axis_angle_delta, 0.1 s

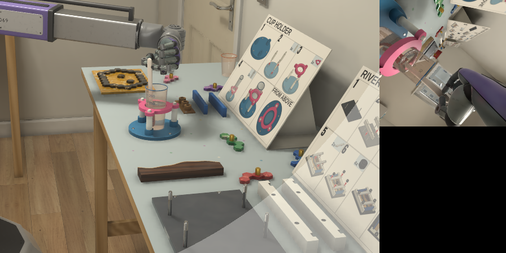R 696 -304 189, -69 -72 -2, 72 -69 0, 0, tips 17 37 104, 19 58 104, 7 33 70, -8 29 64, -17 31 56. Base. Camera 817 -1889 659, 0 93 -37, 100 2 4

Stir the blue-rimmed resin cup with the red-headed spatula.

position: 2.7 0.4 0.0; rotation: -0.75 0.60 0.26 0.1; thumb: -0.1 0.2 -0.2; index: 0.2 -0.6 -0.3; middle: 0.0 0.0 0.0; ring: 0.0 0.0 -0.1; little: 0.1 0.0 0.1
base: 0.0 0.0 0.0
